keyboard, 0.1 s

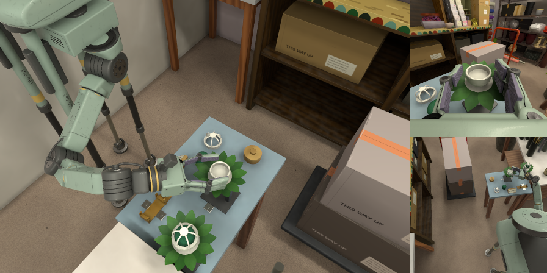R 23 680 390, 95 18 25, 25 0 -97, 66. Base. Camera 1669, -1 81 59, 100 1 0

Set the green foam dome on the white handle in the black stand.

> d4 r13 w4 k1 j1 x4
